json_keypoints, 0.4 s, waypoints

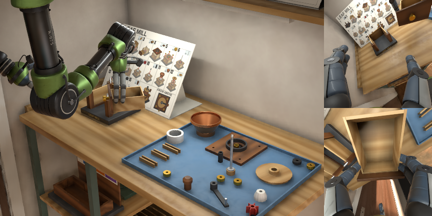R 457 -59 168, -6 4 -100, -59 -81 0, 81, tips 0 -47 145, 12 52 147, -12 52 146. L 306 134 211, 88 -10 -46, -37 -76 -54, 126, tips 0 75 145, 12 -74 147, -12 -74 147. Base. Camera -570 -1291 880, 64 63 -44, 69 -72 -3
{"right": {"points": [464.5, -63.8, 288.0, 486.7, -17.5, 168.2, 427.3, -99.7, 168.4], "thumb": [0.0, -46.8, 144.9], "index": [11.5, 51.7, 146.6], "middle": [-11.5, 51.7, 146.5]}, "left": {"points": [200.3, 146.2, 266.2, 279.6, 79.0, 171.6, 333.0, 189.7, 250.7], "thumb": [0.0, 75.2, 145.4], "index": [11.5, -74.0, 146.6], "middle": [-11.5, -74.0, 146.6]}, "base": [0.0, 0.0, 0.000]}

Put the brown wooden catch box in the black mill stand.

{"right": {"points": [474.2, 75.6, 313.1, 470.0, 119.7, 193.5, 457.1, 34.2, 193.7], "thumb": [0.0, -13.7, 138.2], "index": [11.5, 21.7, 143.7], "middle": [-11.5, 21.7, 143.5]}, "left": {"points": [200.4, 146.4, 266.2, 279.6, 79.1, 171.7, 333.1, 189.8, 250.6], "index": [11.5, -74.1, 146.5], "middle": [-11.5, -74.1, 146.5]}, "base": [0.0, -0.1, 0.000]}
